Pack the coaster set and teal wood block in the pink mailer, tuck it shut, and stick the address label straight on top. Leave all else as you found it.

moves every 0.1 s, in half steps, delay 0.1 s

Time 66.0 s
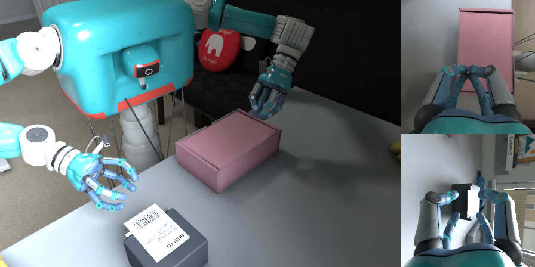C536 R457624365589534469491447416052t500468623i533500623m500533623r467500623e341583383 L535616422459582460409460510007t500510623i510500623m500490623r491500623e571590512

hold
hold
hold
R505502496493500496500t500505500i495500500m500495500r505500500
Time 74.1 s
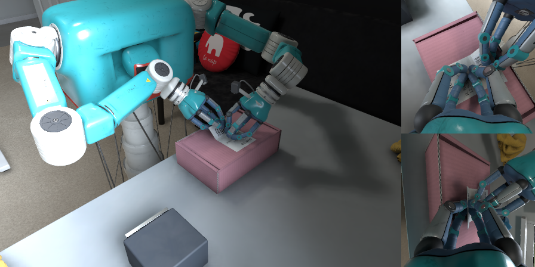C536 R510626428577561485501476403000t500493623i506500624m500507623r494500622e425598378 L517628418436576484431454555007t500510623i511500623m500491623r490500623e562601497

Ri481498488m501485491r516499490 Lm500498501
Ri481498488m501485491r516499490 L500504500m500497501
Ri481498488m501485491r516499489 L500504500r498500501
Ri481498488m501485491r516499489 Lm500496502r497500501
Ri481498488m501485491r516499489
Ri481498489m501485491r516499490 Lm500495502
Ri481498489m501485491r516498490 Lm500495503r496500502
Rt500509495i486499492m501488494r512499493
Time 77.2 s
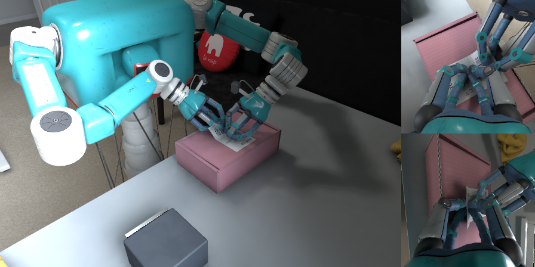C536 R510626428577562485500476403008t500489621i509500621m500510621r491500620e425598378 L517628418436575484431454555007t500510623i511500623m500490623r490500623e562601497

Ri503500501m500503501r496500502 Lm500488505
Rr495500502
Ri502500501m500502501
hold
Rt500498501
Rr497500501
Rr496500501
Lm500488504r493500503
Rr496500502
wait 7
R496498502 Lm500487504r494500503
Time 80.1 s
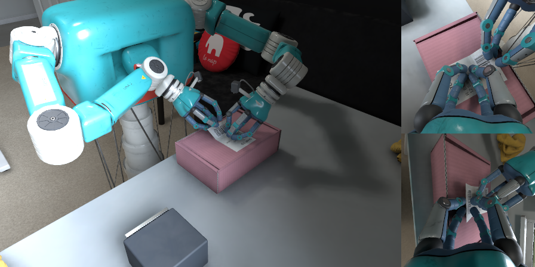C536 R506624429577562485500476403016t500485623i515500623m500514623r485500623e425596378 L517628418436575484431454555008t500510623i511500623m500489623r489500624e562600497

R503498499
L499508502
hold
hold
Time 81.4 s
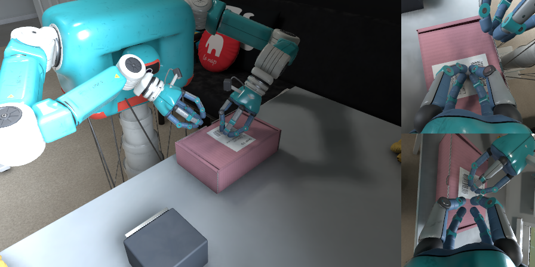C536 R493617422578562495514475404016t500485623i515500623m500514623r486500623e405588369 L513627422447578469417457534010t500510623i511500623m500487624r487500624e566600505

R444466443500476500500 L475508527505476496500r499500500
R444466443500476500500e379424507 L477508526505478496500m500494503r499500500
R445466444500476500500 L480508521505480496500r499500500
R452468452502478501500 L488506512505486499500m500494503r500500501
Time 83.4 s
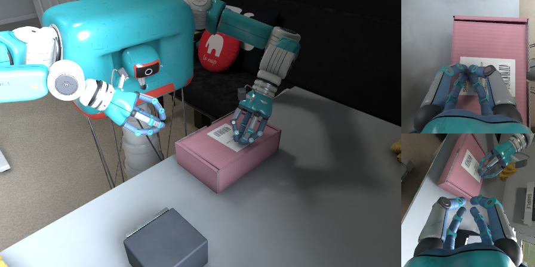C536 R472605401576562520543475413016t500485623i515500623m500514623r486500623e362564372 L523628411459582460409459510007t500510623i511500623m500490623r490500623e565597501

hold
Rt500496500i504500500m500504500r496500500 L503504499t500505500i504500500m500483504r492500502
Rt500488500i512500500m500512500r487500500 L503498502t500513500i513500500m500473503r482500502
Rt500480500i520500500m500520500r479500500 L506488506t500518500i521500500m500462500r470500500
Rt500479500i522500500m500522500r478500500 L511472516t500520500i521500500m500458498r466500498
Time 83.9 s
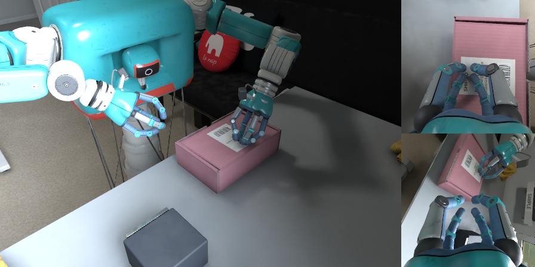C536 R472605401576562520543476413034t500475624i523500623m500523623r477500623e362564372 L523626412459582460409459510029t500521623i520500623m500478623r478500624e566597501

L517460529m500463496r471500497
Rr491500500 L524452549i508500500m500475495r492500499
L529452569m500506500r505500501
L533456581m500517502r511500501
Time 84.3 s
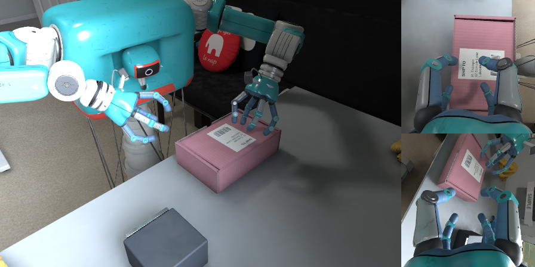C536 R472605401576562520543476413064t500461623i539500623m500538623r462500623e362564372 L528619419459582460409459510077t500534623i534500623m500444620r455500622e569593506

L537460585m500520503
L536460587
L536460587500502500500m500507501
L536462584
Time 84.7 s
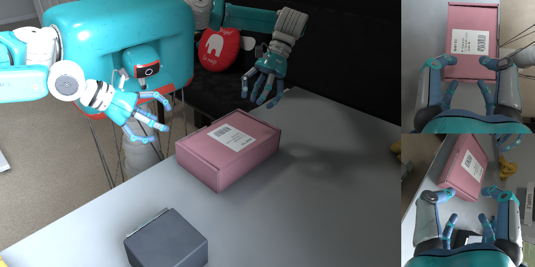C536 R472605401576562520543476413065t500461623i539500623m500539623r461500623e362564372 L536611437459582460409459510058t500535623i534500623m500463623r464500623e574589523

L532464578
L523472558
L514480539
L508490519
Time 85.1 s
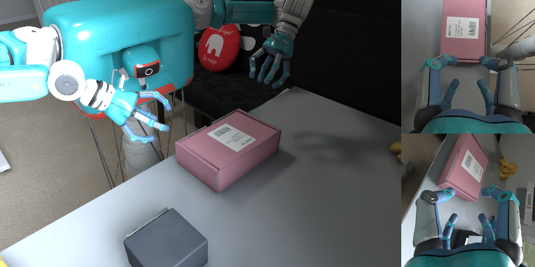C536 R472605401576562520543476413065t500461623i539500623m500539623r461500623e362564372 L542604451459582460409459510056t500535623i534500623m500465623r465500623e575583540

hold
hold
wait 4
R496498502
hold
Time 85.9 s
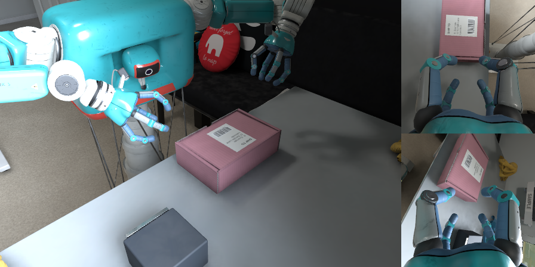C536 R472605401576562520543476413065t500461623i539500623m500539623r461500623e362564372 L543604453459582460409459510056t500535623i534500623m500465623r465500623e574583542

R499498502
hold
hold
hold
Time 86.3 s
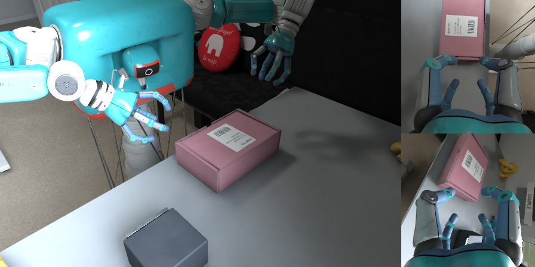C536 R472605401576562520543476413065t500461623i539500623m500539623r461500623e362564372 L543604453459582460409459510056t500535623i534500623m500465623r465500623e574583542

hold
hold
hold
hold
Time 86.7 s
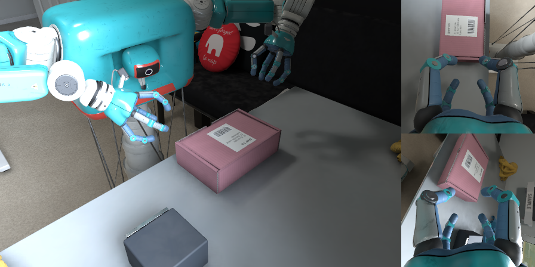C536 R472605401576562520543476413065t500461623i539500623m500539623r461500623e362564372 L543604453459582460409459510056t500535623i534500623m500465623r465500623e574583542

hold
hold
hold
hold
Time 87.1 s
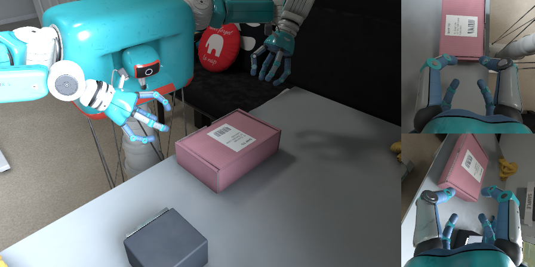C536 R472605401576562520543476413065t500461623i539500623m500539623r461500623e362564372 L543604453459582460409459510056t500535623i534500623m500465623r465500623e574583542

done
